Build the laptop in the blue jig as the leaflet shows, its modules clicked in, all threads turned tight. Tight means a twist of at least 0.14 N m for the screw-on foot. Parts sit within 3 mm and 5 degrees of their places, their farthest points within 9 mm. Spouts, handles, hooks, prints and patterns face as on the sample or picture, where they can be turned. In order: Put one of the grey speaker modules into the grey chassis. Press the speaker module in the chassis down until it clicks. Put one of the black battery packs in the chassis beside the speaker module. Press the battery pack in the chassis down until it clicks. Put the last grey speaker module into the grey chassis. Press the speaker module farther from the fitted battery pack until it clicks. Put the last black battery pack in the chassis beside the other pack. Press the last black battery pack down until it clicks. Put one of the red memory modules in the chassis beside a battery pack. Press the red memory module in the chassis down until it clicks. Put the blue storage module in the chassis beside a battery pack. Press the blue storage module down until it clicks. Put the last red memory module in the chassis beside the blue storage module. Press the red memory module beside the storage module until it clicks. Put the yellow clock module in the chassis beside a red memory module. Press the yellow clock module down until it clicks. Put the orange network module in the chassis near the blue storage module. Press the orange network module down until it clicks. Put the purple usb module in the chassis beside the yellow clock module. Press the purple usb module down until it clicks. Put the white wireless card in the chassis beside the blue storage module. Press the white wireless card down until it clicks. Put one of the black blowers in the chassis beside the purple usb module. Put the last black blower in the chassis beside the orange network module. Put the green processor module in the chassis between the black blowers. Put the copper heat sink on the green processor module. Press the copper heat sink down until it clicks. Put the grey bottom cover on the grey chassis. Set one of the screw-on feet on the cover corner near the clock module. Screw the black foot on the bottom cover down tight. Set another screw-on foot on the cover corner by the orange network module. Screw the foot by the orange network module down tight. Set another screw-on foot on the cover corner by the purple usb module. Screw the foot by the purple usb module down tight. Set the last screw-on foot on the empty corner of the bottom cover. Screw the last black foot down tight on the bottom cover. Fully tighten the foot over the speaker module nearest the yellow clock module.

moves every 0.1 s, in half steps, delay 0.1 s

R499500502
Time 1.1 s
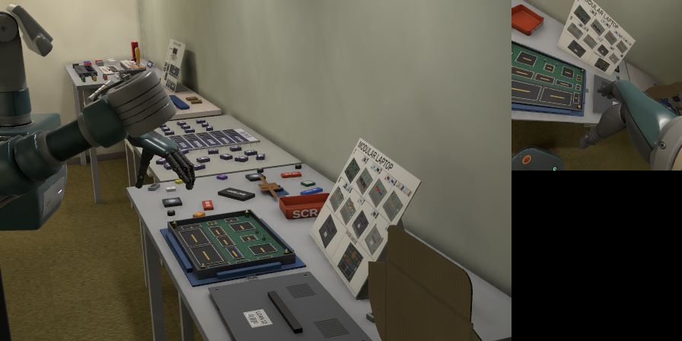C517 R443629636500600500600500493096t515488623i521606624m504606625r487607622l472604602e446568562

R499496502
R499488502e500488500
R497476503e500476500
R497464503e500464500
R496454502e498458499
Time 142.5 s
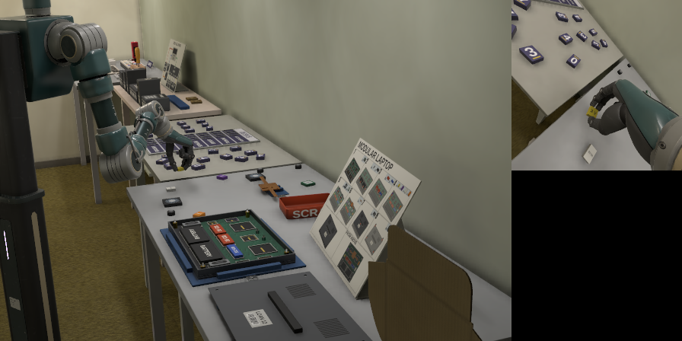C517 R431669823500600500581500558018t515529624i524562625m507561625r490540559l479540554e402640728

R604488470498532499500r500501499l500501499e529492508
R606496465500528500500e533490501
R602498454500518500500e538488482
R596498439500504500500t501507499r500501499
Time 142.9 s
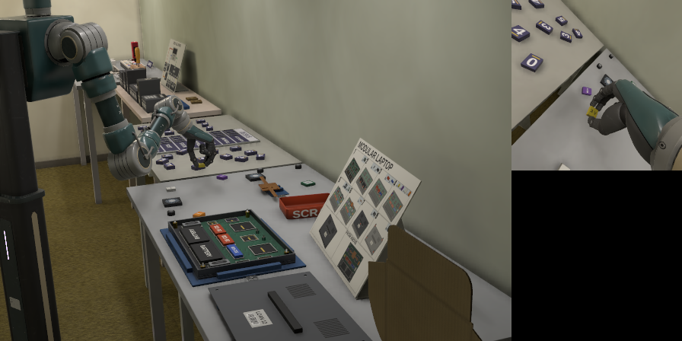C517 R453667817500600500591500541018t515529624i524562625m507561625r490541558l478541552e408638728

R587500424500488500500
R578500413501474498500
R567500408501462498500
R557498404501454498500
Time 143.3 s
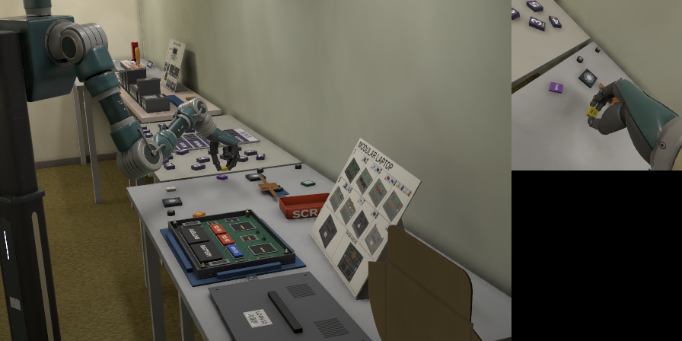C517 R470667801500600500586500551018t515529625i524562625m507561625r490542558l478541552e418632711

R548498400501448498500
R540498396501446498500
R531498391500450500500
R522496390500460500500
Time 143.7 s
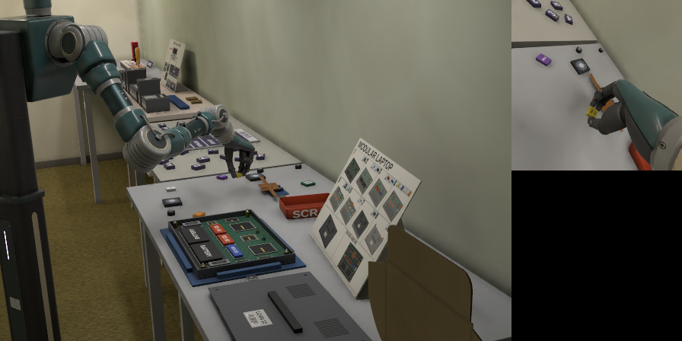C517 R480667781500600500563500578018t515529625i524562625m507561625r490542558l478541552e427614687

R512496386501472498500
R500498385501484498500
R487498382500498500500
R473500383499514502500
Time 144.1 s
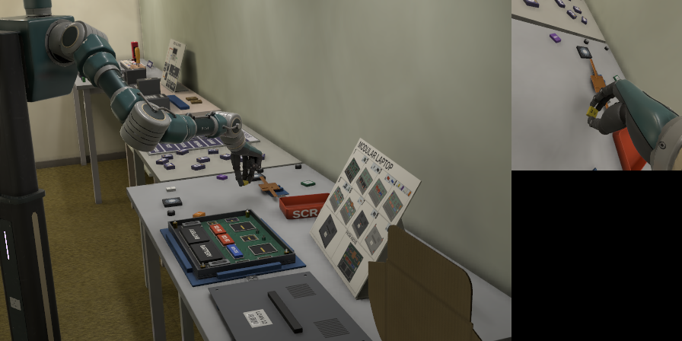C517 R483666759501600500548499588018t515529625i524562625m507561625r490542558l478541552e423599670

R461500386499528502500
R451502391497542500500
R446500398497550500500
R443502402499554502500e351540490
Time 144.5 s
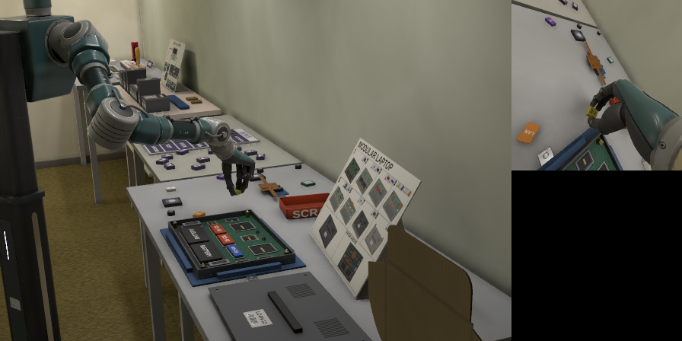C517 R475666736500600500565500576018t515529625i524562625m507561625r490542558l478541552e400599659

R444506406500552500500e348550513
R447512413499550502500
R457522432497540500500
R471536456497528500500
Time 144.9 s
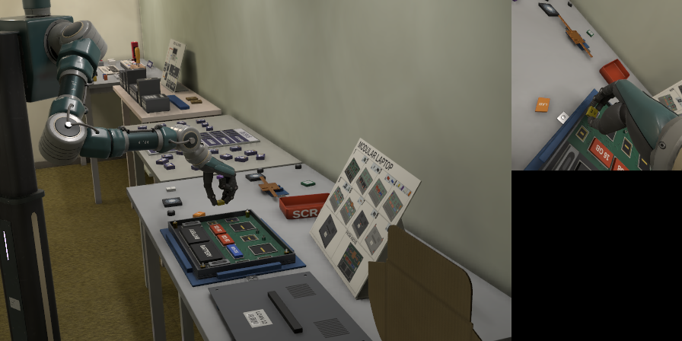C517 R465667718500600501588500548018t515529625i524562625m507561625r490542558l478541552e373607662

R485544477499514502500
R495538493500506500500
R499524502500502500500
R499510504
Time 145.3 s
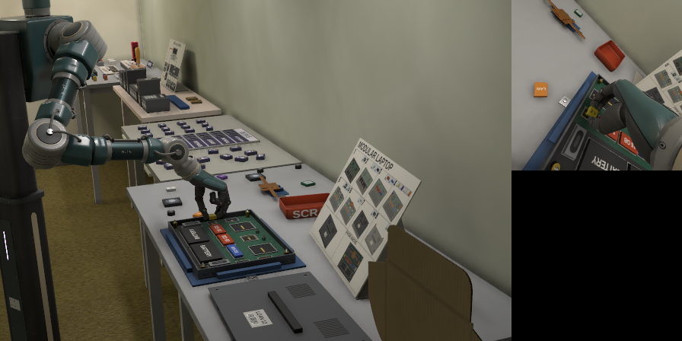C517 R463675713500600500592500539018t515529625i524562625m507561625r490542558l478541552e369610665

hold
hold
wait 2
R499500504
R501500506
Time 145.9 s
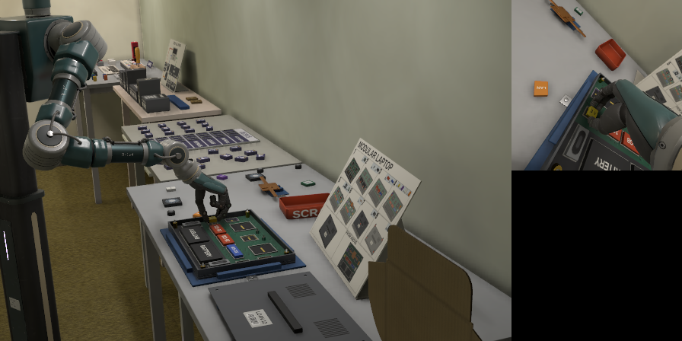C517 R463675713500600500592500539018t515529625i524562625m507561625r490542558l478541552e369610665

hold
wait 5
R499502502
R499506502
R499508502
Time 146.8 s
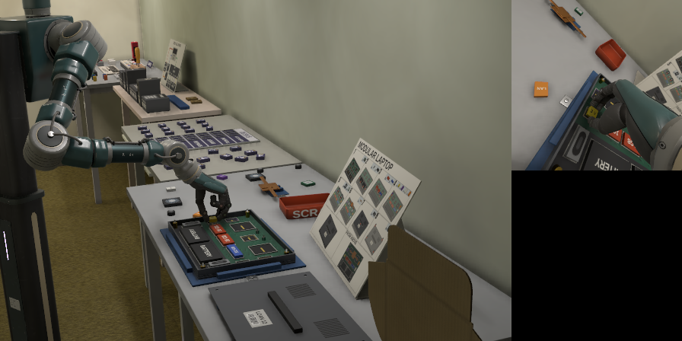C517 R463676713500600500592500539018t515529625i524562625m507561625r490542558l478541552e369610666

R499506502
R500506503
R500506503t500506499i499497499m499497499
Rt500502500i500499500m500499500
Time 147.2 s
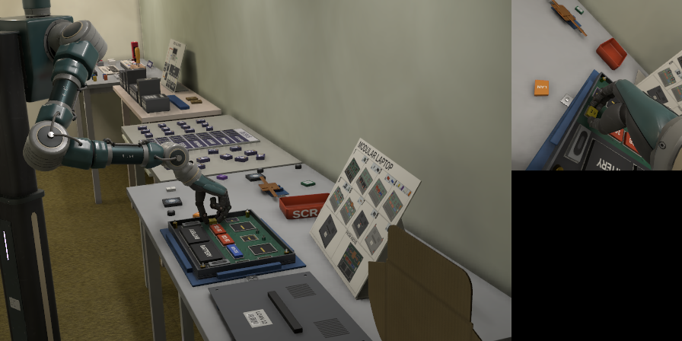C517 R463677713500600500592500539018t515529625i524562625m507561625r490542558l478541552e369611666

R499502502t500499500i500501500m500501500
Ri500502500m500502500
Rt500498500i500503500m500503500
R499502502t500498500i500503500m500503500
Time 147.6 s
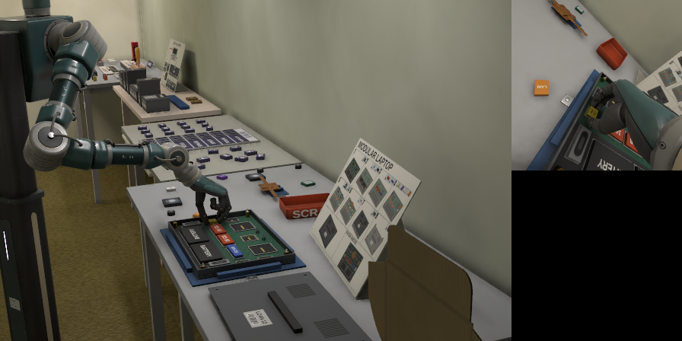C517 R463677713500600500592500539021t515527625i524563625m506562625r490542558l478541552e369611666

Rt500495500i500505500m500506500r500500501l500499501
Rr500498503l500498504
Rt500495500m500504500r500499506l500499503
Rl500500503
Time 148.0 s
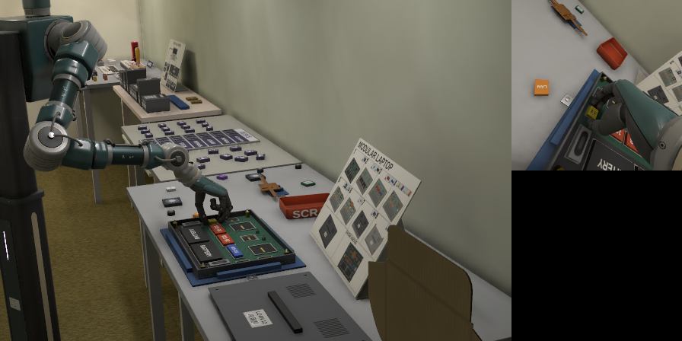C517 R463677713500600500592500539028t515525625i524568625m506568625r490541560l478540554e369611666

Rr500500504l500500503
Rt500498500l500500502
R500498503r500500502l500500502
R500490503r500500502
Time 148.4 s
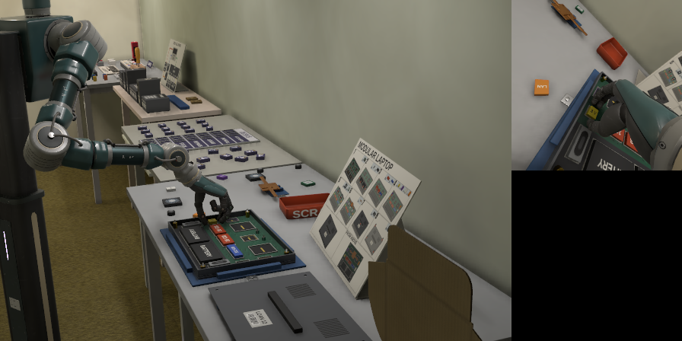C517 R463678713500600500592500539031t515523624i524568625m506569625r490540564l478540558e369611666

R500484503t501500500
R499482502t500503500l501499501
R500486503501502498500l501499501
R506488505502504491500
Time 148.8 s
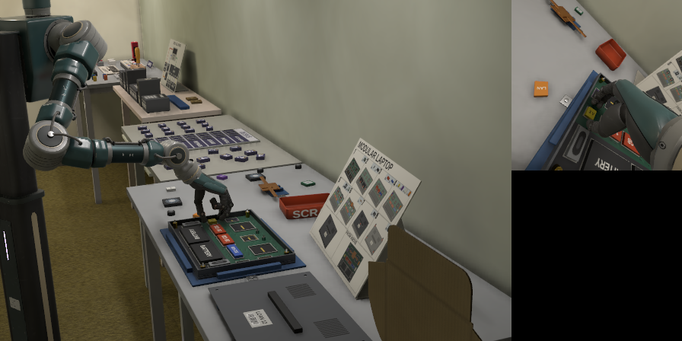C517 R463675713500600500592500539030t515523624i524568625m506569625r490540566l478540559e369610665

R514490508505508484500
R518492509508508478500
R517496508508508478500
R511504506505506484500
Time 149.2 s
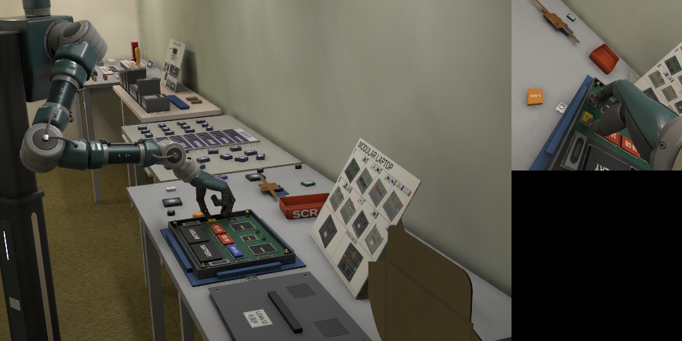C517 R466673715512599504593488535029t515525624i524568625m506569625r490540566l479539559e363614670

R505510504
R500516503
R499520502
R499526502
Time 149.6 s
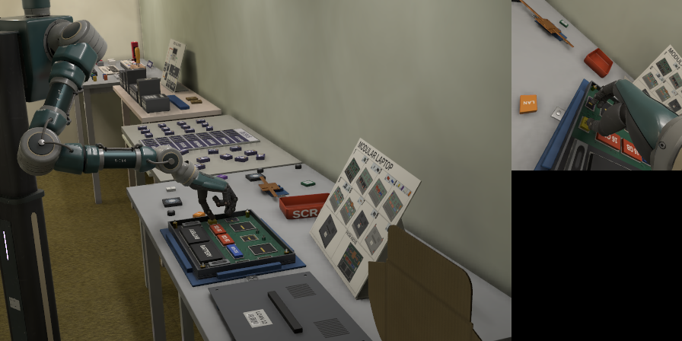C517 R467674715517598506593482532029t515525624i524568625m506569625r490540566l479539559e362615672

R500532500
R500534500
R502534501
hold
